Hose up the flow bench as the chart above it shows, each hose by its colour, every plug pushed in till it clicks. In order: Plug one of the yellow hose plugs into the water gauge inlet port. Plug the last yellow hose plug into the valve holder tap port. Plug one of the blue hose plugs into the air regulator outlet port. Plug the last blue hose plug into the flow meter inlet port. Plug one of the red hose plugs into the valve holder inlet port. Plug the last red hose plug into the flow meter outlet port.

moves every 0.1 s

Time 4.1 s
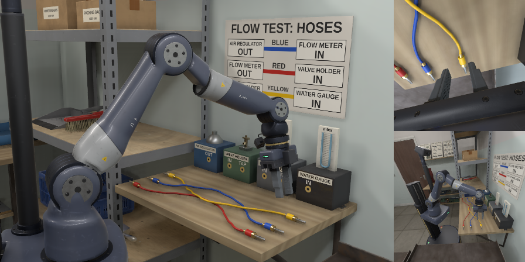C512 R563603526517597482573500568034e485507505

R505519495
R502508497500501499500
hold
hold
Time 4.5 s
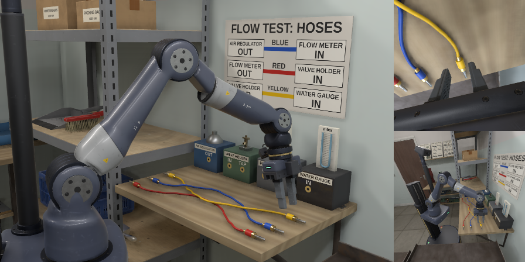C512 R565608525517597481575499566034e488509505

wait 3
R499499499
hold
hold
R500504498
R502509497
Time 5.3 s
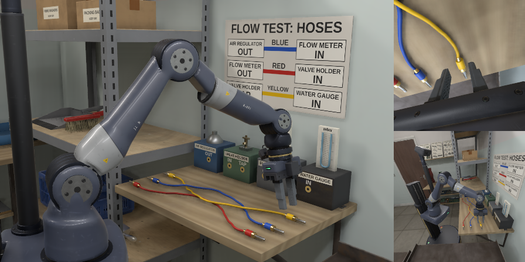C512 R565609524517597481575499566034e488509505

R503514496500499500500
R503517496
R502514497
R501509498
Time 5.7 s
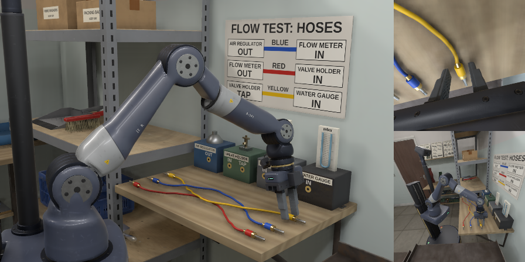C512 R566616523517597481575499566034e491512506

R500504499
hold
hold
R499499499500500499466
hold
